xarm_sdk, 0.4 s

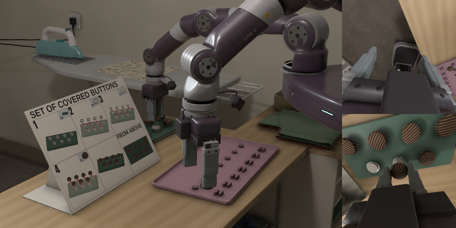R 366 -647 860, -1 1 -100, -83 -56 0, 37. L 535 191 1040, 0 0 -100, 0 -100 0, 94. Base. Camera 910 1104 1503, -31 -89 -33, -95 33 0
right.set_servo_cartesian([365.8, -646.7, 859.9, 179.9, 0.8, -55.6])
right.set_gripper_position(338)
left.set_servo_cartesian([535.0, 190.7, 1039.5, -180.0, 0.1, 0.0])
left.set_gripper_position(850)
base.move(0.0, 0.0, 0.0)

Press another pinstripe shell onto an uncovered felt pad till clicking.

right.set_servo_cartesian([365.4, -646.8, 833.2, 179.9, 0.6, -55.6])
right.set_gripper_position(246)
left.set_servo_cartesian([535.2, 190.4, 1039.5, -180.0, 0.1, 0.0])
